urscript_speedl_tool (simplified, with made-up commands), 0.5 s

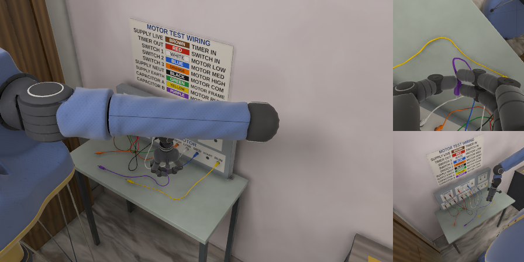R -105 1060 1062, -4 99 15, -100 -3 -9, 0, tips 0 -14 159, 15 6 159, -15 12 161. Camera 1178, 2 61 79, 100 -3 0

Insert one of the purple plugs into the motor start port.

speedl(in_tool([-0.075, -0.237, 0.022, 0.17, -0.01, 0.96]), a=5)
rq_move(255)
set_thumb([0.000, 0.006, -0.004])
set_index([0.000, -0.005, -0.002])
set_middle([0.000, -0.006, -0.002])
